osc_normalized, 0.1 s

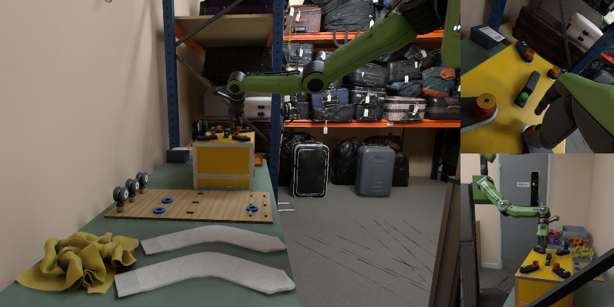R 446 -689 239, 4 -2 -100, -39 -92 0, 19, tips 16 23 125, 15 69 125, 7 44 74, -10 40 66. Base. Camera 819 462 391, -29 -93 -20, -95 30 0

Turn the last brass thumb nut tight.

[0.012, 0.073, -0.002, 0.010, 0.004, -0.004, 0.74, 0.000, 0.000, 0.000, 0.000, 0.000, 0.000, 0.000, 0.000, 0.000, 0.000, 0.000, 0.000, 0.000, 0.000, 0.000]
